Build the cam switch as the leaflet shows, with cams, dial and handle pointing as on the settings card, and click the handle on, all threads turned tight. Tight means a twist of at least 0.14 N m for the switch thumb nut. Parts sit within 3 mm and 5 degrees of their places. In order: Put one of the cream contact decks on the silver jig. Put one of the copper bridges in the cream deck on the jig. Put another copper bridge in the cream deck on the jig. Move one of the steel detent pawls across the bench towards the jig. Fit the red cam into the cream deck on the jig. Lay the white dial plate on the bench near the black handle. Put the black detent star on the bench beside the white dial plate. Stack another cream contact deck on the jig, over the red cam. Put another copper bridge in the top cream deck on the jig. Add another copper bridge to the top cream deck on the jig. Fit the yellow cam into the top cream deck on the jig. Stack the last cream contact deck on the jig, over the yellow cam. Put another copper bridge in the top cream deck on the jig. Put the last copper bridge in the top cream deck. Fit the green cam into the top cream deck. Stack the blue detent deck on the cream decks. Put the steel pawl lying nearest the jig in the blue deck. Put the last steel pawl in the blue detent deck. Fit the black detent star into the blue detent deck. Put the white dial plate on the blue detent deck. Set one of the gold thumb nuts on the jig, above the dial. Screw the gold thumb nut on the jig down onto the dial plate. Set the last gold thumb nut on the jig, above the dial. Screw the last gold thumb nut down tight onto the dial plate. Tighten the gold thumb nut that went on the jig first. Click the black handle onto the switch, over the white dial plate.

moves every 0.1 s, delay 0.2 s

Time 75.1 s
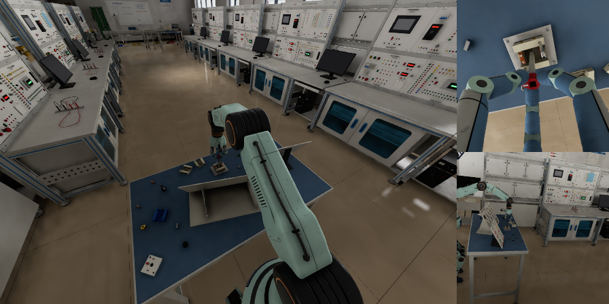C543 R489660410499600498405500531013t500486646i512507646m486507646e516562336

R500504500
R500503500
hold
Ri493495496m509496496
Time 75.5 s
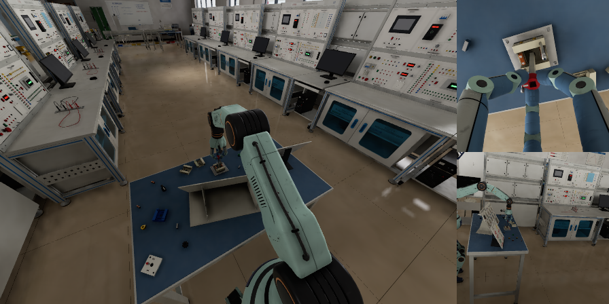C543 R489661410499600498405500531013t500486646i512507646m486507646e516563336

hold
hold
R500510500
R500520500
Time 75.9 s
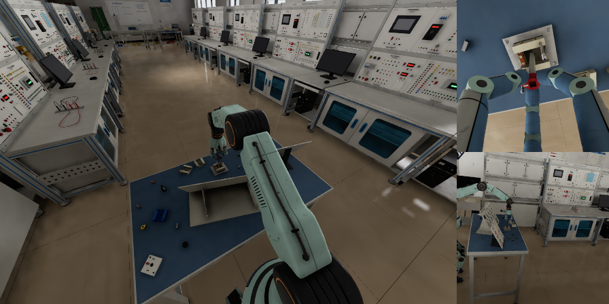C543 R489662410499600498405500531013t500486646i512507646m486508646e516563336

R500527500
R500529500
R500527500
R500523500
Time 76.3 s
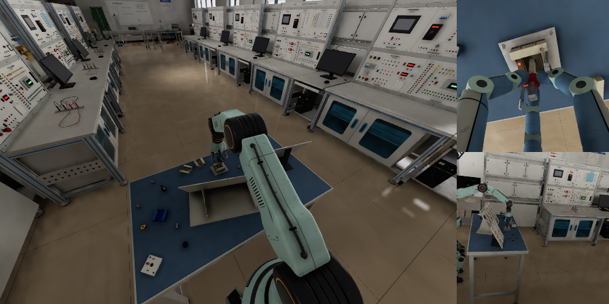C543 R489672410500600498405500531013t500486646i512507646m486508646e515568339

R500514500
R500506500t500504499i494496497m506497497
Rt500501499i498499499m502499499
Rt500499500i501501500m499501500
